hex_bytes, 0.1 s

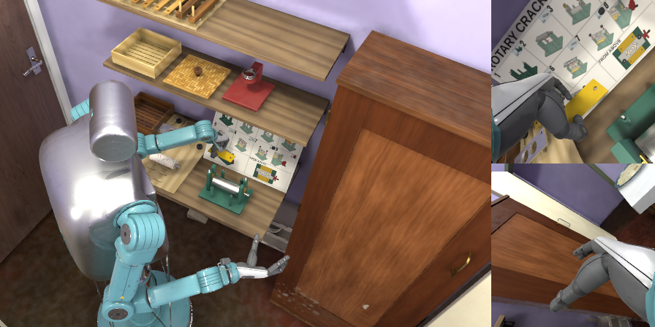R 178 1222 658, 52 -14 84, 83 31 -47, 96, tips 15 -12 123, 21 106 124, 4 106 125. L -5 1421 1220, -4 100 -7, -55 -8 -83, 24, tips 17 -20 107, 17 -74 108, 6 -45 63. Base. Camera 1534, 6 77 63, 100 -8 0

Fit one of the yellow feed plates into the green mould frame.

80080080080080080000080080080080080080080080080091884D7EA7EA8067A3E6D800800800800800800800800800800800800
